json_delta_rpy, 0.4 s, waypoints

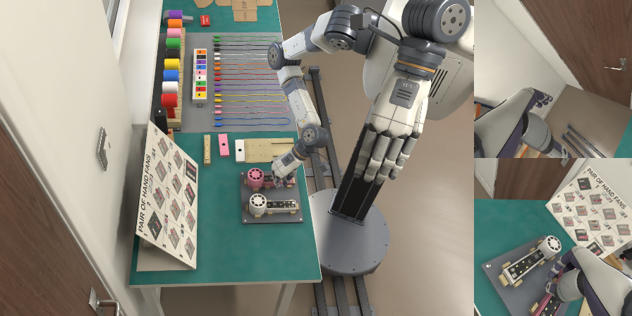R 274 -273 82, -1 0 -100, 75 -67 0, 0, tips 15 36 124, 16 58 125, 7 45 63, -10 43 56, -22 42 51. L 597 -68 773, 0 0 -100, -100 0 0, 96, tips 15 12 123, 21 -106 124, 4 -106 125, -13 -107 122, -28 -104 102. Base. Camera 1110 -102 1342, -55 -23 -80, -41 91 2

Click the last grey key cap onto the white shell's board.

{"right": {"position": {"x": 52.6, "y": 19.5, "z": -14.0}, "rotation": {"roll": 0.3, "pitch": -0.1, "yaw": 8.8}, "thumb": {"thumb_x": 0.5, "thumb_y": 10.7, "thumb_z": -3.3}, "index": {"index_x": 1.4, "index_y": -10.3, "index_z": -3.5}, "middle": {"middle_x": 0.0, "middle_y": 0.0, "middle_z": -0.1}, "ring": {"ring_x": -0.3, "ring_y": 0.4, "ring_z": -0.2}, "little": {"little_x": 0.6, "little_y": -0.7, "little_z": 0.1}}, "left": {"position": {"x": -0.5, "y": -0.8, "z": 0.5}}, "base": {"forward": 0.5, "left": -0.5, "turn_left": 0.0}}
